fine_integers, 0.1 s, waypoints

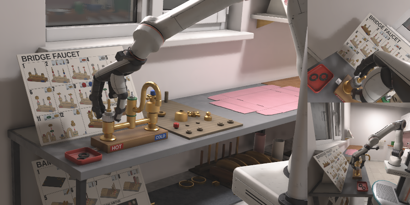R 510 433 111, -1 1 -100, 88 47 -1, 39, tips 19 35 176, 35 96 179, 8 95 178, -14 60 79, -31 59 72. Base. Camera -927 921 559, 88 -39 -26, -39 -92 4
51020,43314,11076,-16077,-26780,-27,3894,1879,3532,17648,3469,9636,17852,849,9476,17757,-1401,6050,7930,-3118,5947,7206,0,0,0

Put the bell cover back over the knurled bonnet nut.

51097,43149,16521,-16157,-26730,-54,5418,2023,2876,17649,3375,10360,17803,848,10395,17756,-1393,5799,8959,-3052,5633,8082,-16,-2,-2
